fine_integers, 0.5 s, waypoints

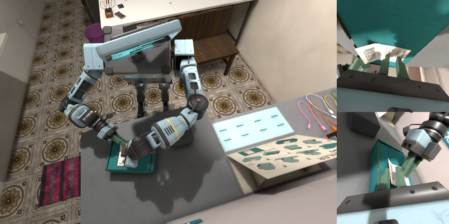R 541 -62 102, 47 79 -40, 65 0 76, 16. L 615 -49 87, 2 -55 -84, 100 -1 3, 18. Base. Camera 788 196 862, -49 -4 -87, -2 100 -4
54131,-6243,10180,-13909,-21987,-17078,1628,61465,-4880,8665,19054,18612,-5345,1828,0,0,0

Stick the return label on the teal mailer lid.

50617,-12607,14613,-13792,-22015,-17050,1628,60171,-4866,10108,19090,18665,-5249,1808,1,-19,1
